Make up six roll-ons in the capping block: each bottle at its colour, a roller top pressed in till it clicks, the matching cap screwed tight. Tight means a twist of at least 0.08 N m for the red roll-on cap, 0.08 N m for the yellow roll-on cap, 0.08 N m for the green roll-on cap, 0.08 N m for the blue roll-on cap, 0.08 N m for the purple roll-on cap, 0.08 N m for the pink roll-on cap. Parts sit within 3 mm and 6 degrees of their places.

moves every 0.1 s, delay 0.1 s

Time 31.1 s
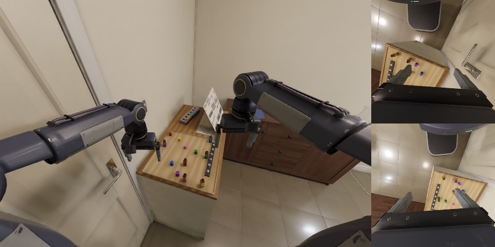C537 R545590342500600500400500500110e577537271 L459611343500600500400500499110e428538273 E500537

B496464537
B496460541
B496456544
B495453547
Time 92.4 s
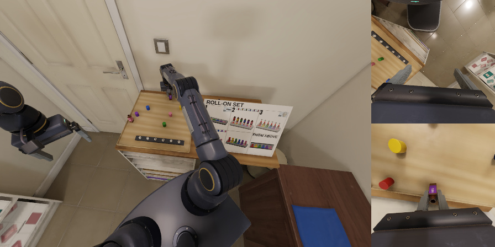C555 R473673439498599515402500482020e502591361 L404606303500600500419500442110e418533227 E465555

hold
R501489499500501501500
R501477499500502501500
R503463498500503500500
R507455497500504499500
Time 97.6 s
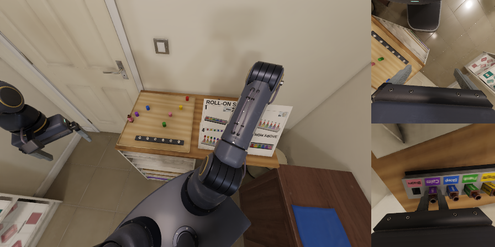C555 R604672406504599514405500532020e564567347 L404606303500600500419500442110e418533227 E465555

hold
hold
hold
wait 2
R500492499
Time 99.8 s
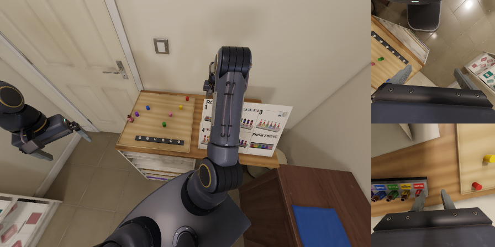C555 R543658416503599510404500528040e534554346 L404606303500600500419500442110e418533227 E465555

R446499490
R445499489499499501500e471498496
R447499488499498501500
R447499487
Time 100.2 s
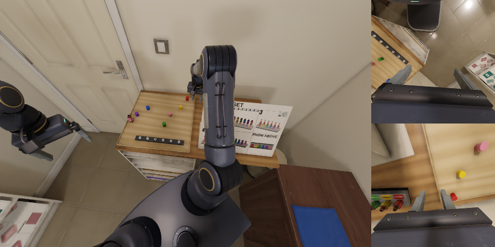C555 R516658412502600508404500526040e522553345 L404606303500600500419500442110e418533227 E465555

R447499485499499500500
R447499485499499500500
R447499485499499501500
R448499484499499501500
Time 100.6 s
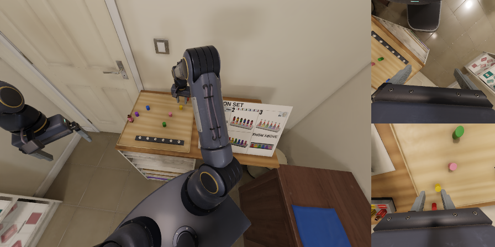C555 R492658406502600507403500524040e511553342 L404606303500600500419500442110e418533227 E465555

R448499483498499501500
R448499484
R448500484499498500500
R448500484499498500500
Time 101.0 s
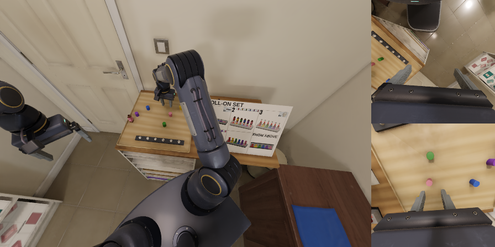C555 R469658400501600504403500523040e499556339 L404606303500600500419500442110e418533227 E465555

R447499484499499501500
R448499485499499501500
R447499486
R446500487499499500500
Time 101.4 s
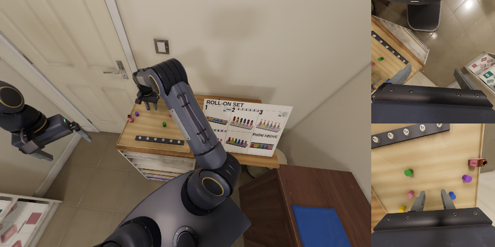C555 R446658393501600503402500521040e488561337 L404606303500600500419500442110e419533227 E465555

R447500488499499501500
R450500490499499501500
R455501492499499501500
R466505495
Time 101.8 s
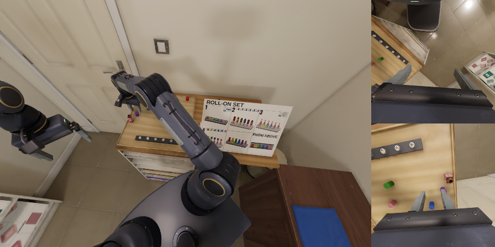C555 R423658388500600501402500520040e475573335 L404606303500600500419500442110e419533227 E465555

R477508497500499501500
R488509498
R497507499
R501504499500500500500
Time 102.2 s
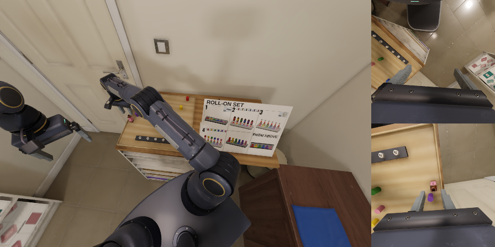C555 R411661386500600500402500518040e469585335 L404606303500600500419500442110e419533227 E465555

hold
hold
R501499500
hold
hold
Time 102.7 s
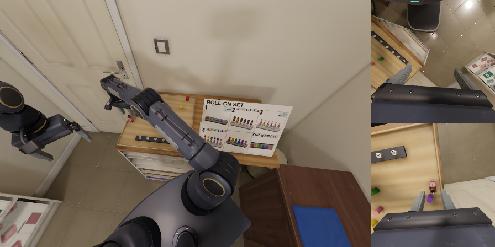C555 R411663387500600500402500519040e469586336 L404606303500600500419500442110e419533227 E465555

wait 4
R502506500500499500500
R502513500500498500500
R501519500
R501520499
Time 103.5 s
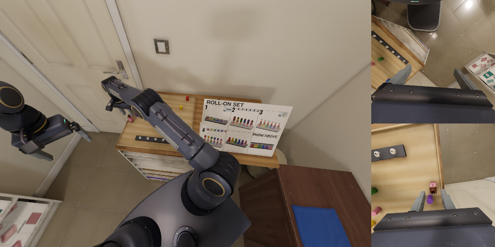C555 R411665387500600500402500518040e468587336 L404606303500600500419500442110e419533227 E465555

R501516499
R502511499
R501505500
hold
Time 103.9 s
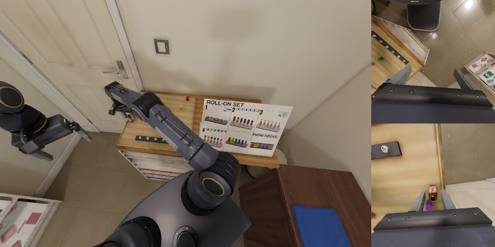C555 R411672387500600500401500517040e468591337 L404606303500600500419500442110e419533227 E465555

hold
R502499499
R502499499500500500460
hold
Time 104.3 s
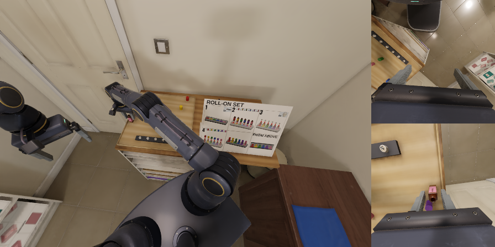C555 R411673387500600500401500517040e468591337 L404606303500600500419500442110e419533227 E465555

hold
hold
hold
hold
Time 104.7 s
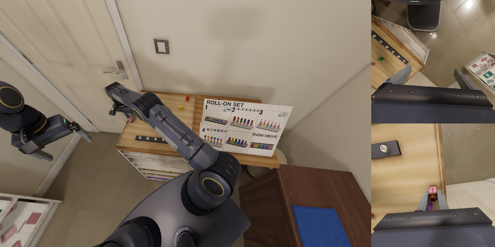C555 R411673387500600500401500517020e468591337 L404606303500600500419500442110e419533227 E465555

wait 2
R501489499
R502477500
R504463500500501501500
R507455501
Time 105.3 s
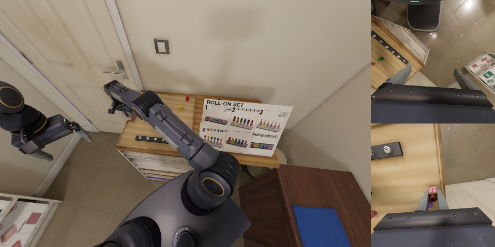C555 R411670387500600500401500517020e468588336 L404606303500600500419500442110e419533227 E465555

R514450504500501500500
R523454508
R535464512500501500500
R545476515
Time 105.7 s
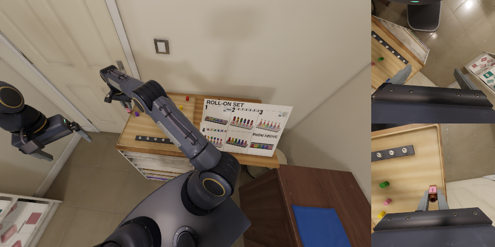C555 R416651388500600501402499518020e474576336 L404606303500600500419500442110e419533227 E465555

R550488516499501500500
R552496517
R553500516500501499500
R553499515
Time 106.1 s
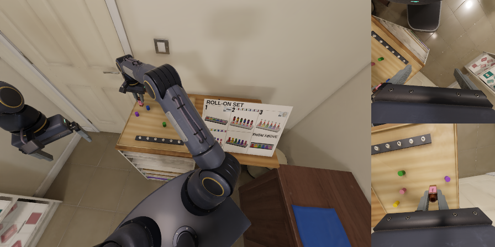C555 R435643395499600500402499519020e486564338 L404606303500600500419500442110e419533227 E465555

R555498514500502500500
R554499513
R553499511
R554499511500501499500
